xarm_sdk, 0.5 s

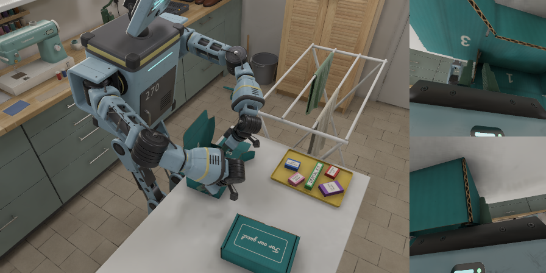R 407 -221 28, -67 -1 -74, 1 -100 1, 9. L 402 -11 53, -53 0 -85, 0 -100 0, 21. Base. Camera 841 -915 998, -38 65 -66, 88 48 -4
right.set_servo_cartesian([407.0, -221.3, 28.4, 179.6, 42.3, 0.4])
right.set_gripper_position(69)
left.set_servo_cartesian([401.8, -11.2, 53.1, -180.0, 31.9, 0.2])
left.set_gripper_position(160)
base.move(0.0, 0.0, 0.0)

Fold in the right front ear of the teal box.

right.set_servo_cartesian([406.0, -221.1, 12.4, 179.8, 42.3, 0.6])
right.set_gripper_position(0)
left.set_servo_cartesian([499.3, 0.0, 109.5, -177.7, 6.3, 0.0])
left.set_gripper_position(0)
base.move(0.0, 0.1, 0.0)
